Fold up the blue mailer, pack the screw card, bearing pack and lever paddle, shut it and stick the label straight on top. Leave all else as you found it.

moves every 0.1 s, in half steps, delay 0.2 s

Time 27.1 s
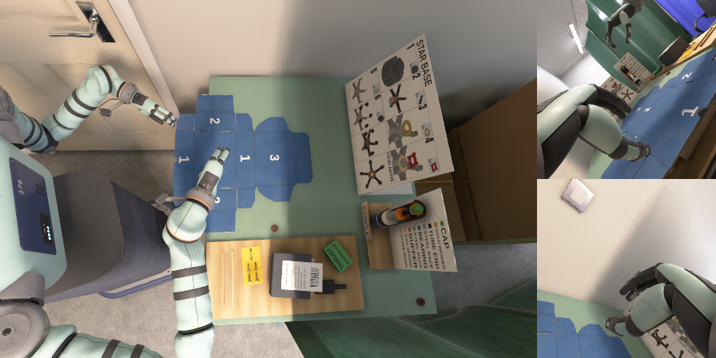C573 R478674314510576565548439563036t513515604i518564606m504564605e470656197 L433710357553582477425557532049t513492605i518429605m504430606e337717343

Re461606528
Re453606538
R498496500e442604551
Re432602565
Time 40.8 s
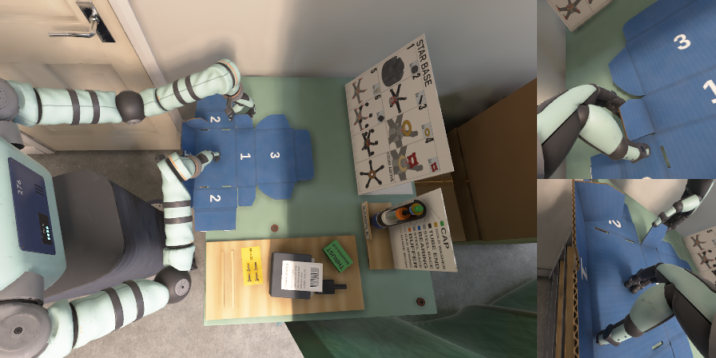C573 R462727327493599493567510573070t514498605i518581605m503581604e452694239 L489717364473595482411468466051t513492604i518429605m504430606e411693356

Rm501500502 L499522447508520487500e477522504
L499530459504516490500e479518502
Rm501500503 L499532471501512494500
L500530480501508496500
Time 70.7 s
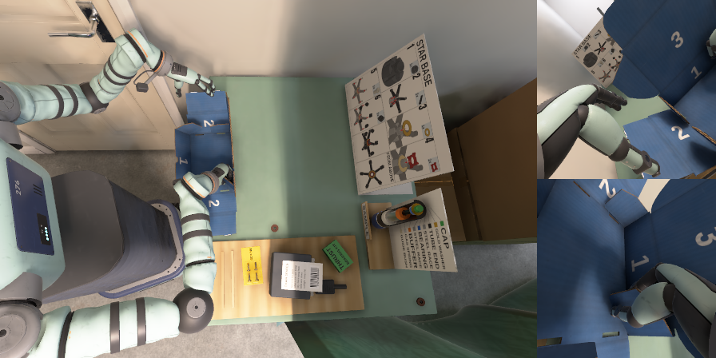C573 R479728316518598491550498587000t514530604i515540605m504540603e469670227 L457694373514599495401514498081t513511603i518412605m503410605e377705373

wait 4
L515532474505492495500
L527560450510484490500
L534546457508486489500
L538524478505494493500
L542512493502498498500
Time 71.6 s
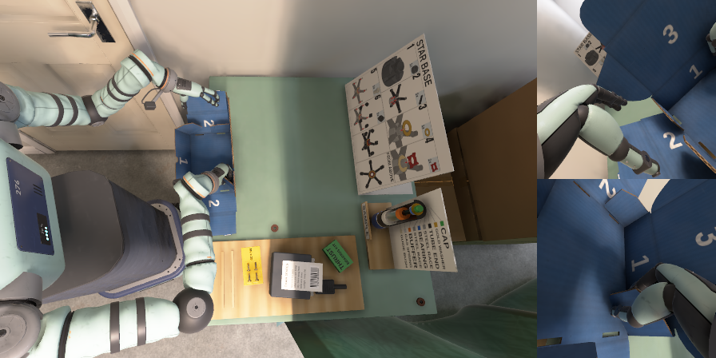C573 R479728315518598491550498587000t514530604i515540605m504540603e469670227 L461702366519598500402519492081t513511603i518413605m503410605e376710364

L540502501
L540500503
L538498503
L524498500i500498499
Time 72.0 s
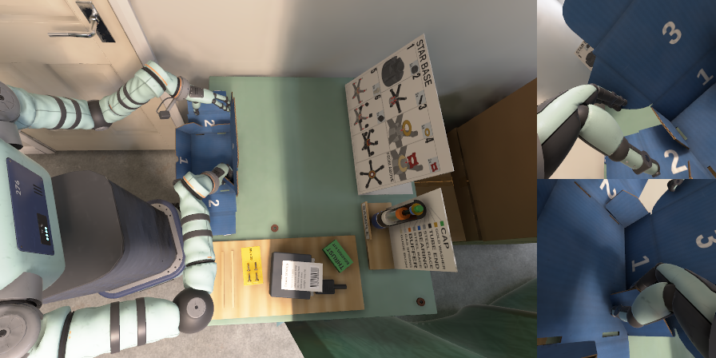C573 R479728316518598491550498586000t514530604i515541605m504540603e469670227 L470704365520598502403520490081t513511603i518413605m503411606e380711361

Li500497499m501499500
Li500496498
L496498501i500495498m501499499
L476494500i500495498
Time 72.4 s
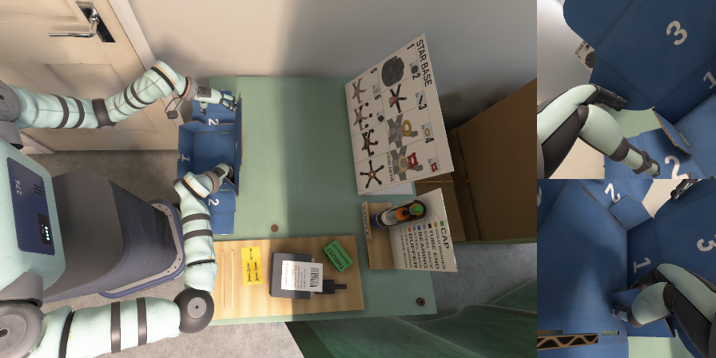C573 R479728316519598492550498586000t515531604i515541605m504541603e469670227 L474704365520598502403520490081t513511603i518414605m503411606e384709361

L452492498i500494498e468514494
L441490498i500497499
L443492498i500499500
L465496500
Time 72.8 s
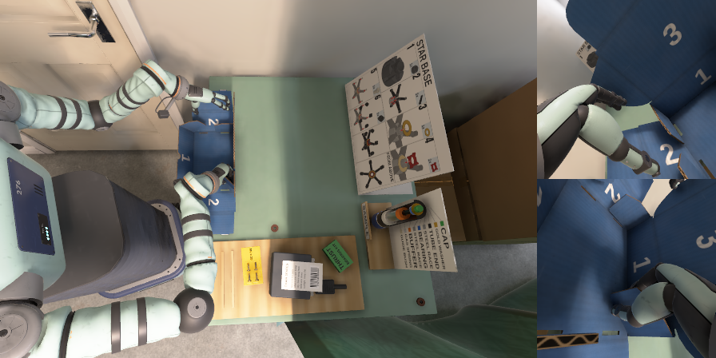C573 R479728316519598492550498586000t515532604i515542605m504541603e469670227 L465703365521598502403521490081t513511603i518410604m504410605e378711360

L490498500
hold
hold
hold
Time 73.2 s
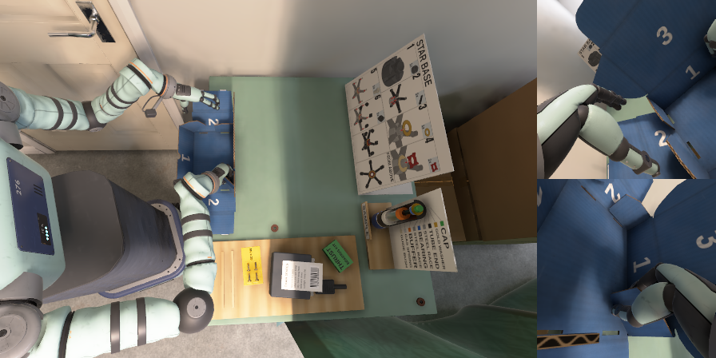C573 R479728316519598492550498586000t515532604i515542605m504541603e469670227 L461702365521598502403521490081t513511603i518411604m504410605e375712361

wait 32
L488500522491486505500
L476500544484474509500
L472500554483472513500
L472502554483470513500
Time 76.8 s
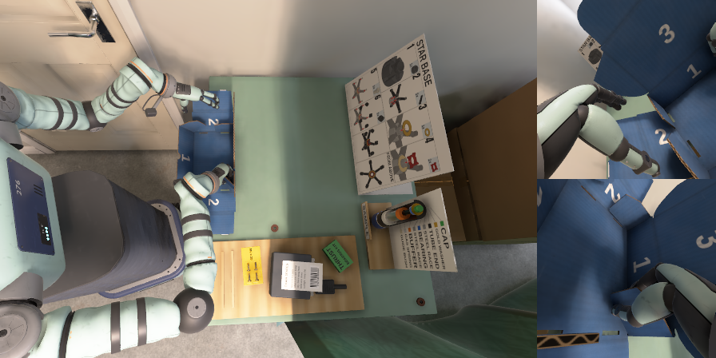C573 R479728316519598492550498586000t515532604i515542605m504541603e469670227 L460702367519598500403519485081t513511603i518411604m504410605e375712361

L473502552481470513500
L475504550482472511500e505496507
L478520543482474509500e496504497
L480542531483478507500e482510489
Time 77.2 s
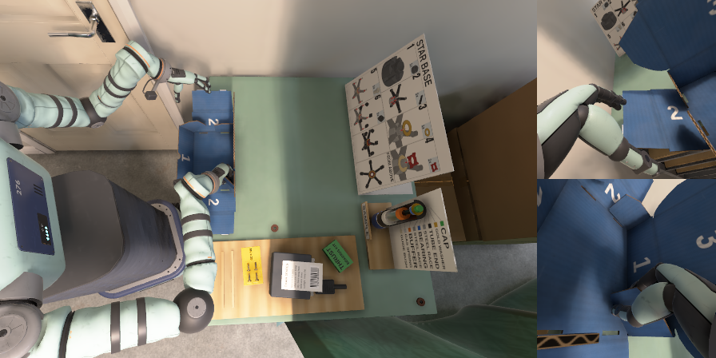C573 R479728316519598492550498586000t515532604i515542605m504541603e469670227 L453703378511599490408506462081t513511603i518411604m504410605e374711364

L487560516486486502500e468518476
L494568501489494496500
L496554489489498492500
L495530481491504492500
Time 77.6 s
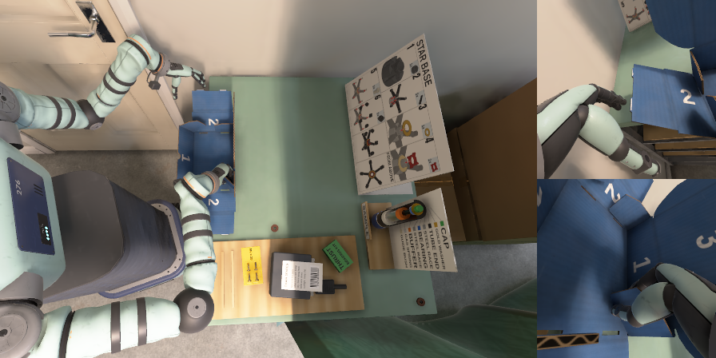C573 R479728316519598492550498586000t515532604i515542605m504541603e469670227 L449712385509597478415496448081t513511603i518411604m504410605e371713361

L497494473495510493500
L500460467499514492500
L500446465501516492500
L498448465499518494500
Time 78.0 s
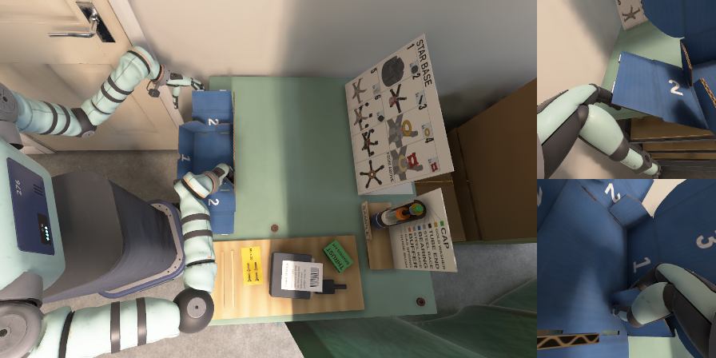C573 R479728316519598492550498586000t515532604i515542605m504541603e469670227 L448718381514595471413497450081t513511603i518411604m504410605e365716357

L497458461500524490500e505498507
L498468453502530488500e501502496
L499478449504532489500
L500484445506530487500
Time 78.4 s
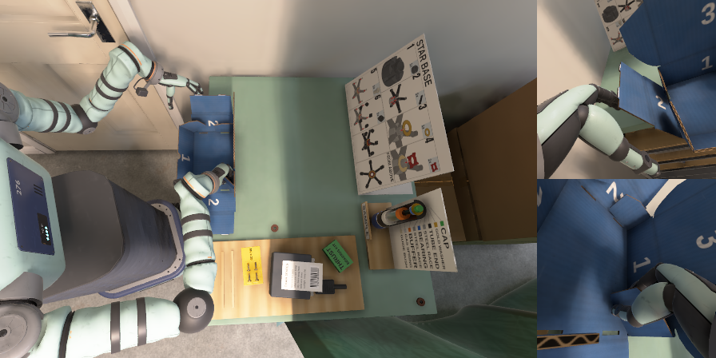C573 R479728316519598492550498586000t515532604i515542605m504541603e469670227 L447707371516594470406505466081t513511603i518411604m504410605e366715358

L502492441510526490500
L502498441516520493500e501510472
L502498464511512496500
L502498488502504498500
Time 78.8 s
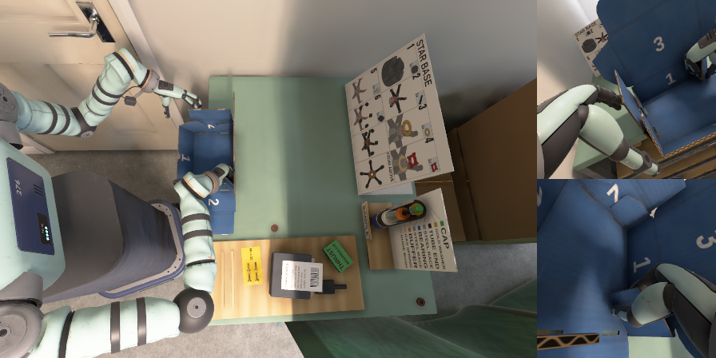C573 R479728316519598492550498586000t515532604i515542605m504541603e469670227 L447704361518594472402514486081t513511603i517410604m504410605e365716356

Li502501500
hold
hold
L500498498i502501501m499500501
